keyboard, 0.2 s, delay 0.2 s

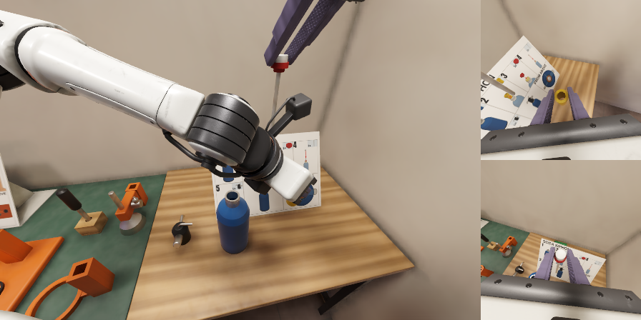R 72 20 340, -26 69 68, 93 0 36, 31. L 128 265 259, 56 72 40, 58 0 -81, 35. Base. Camera 543, 0 60 80, 100 0 0

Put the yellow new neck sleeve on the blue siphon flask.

R> x10 L> a47 r13 w5 e5 x35
